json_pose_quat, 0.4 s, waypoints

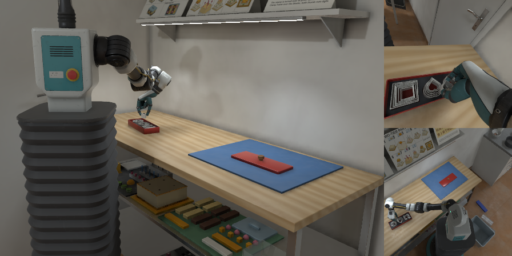R 568 -235 81, -20 4 -98, 18 98 0, 12, tips 15 28 125, 15 65 125, 7 44 66, -10 42 59, -21 41 53. Base. Camera -1418 -404 500, 97 -5 -25, -5 -100 1
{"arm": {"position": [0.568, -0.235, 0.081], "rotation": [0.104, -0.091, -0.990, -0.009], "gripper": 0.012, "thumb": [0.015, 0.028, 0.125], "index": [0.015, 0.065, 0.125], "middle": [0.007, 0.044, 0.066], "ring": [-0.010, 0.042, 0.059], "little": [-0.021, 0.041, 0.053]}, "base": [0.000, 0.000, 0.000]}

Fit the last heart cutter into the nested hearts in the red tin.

{"arm": {"position": [0.557, -0.233, 0.075], "rotation": [0.080, -0.081, -0.993, 0.022], "gripper": 0.000, "thumb": [0.017, 0.034, 0.124], "index": [0.016, 0.059, 0.124], "ring": [-0.011, 0.042, 0.058], "little": [-0.021, 0.040, 0.054]}}
